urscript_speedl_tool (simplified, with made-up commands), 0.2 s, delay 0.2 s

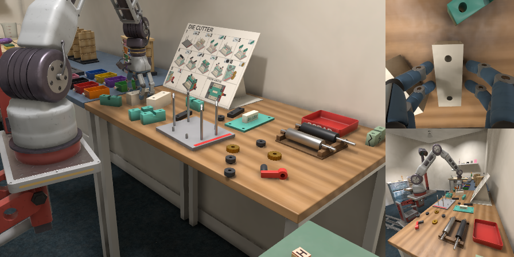R -205 423 1393, 1 100 0, -63 0 78, 51, tips 18 -33 147, 18 33 147, -18 33 147, -18 -33 147. Base. Camera 1279, 0 38 92, 100 0 0

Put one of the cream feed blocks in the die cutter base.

speedl(in_tool([0.000, 0.000, 0.000, 0.00, 0.00, 0.00]), a=5)
rq_move(172)
set_thumb([0.000, 0.025, -0.001])
set_index([0.000, -0.023, 0.000])
set_middle([0.000, -0.023, 0.000])
set_ring([0.000, 0.023, 0.000])
set_base([0.000, 0.000, 0.00])
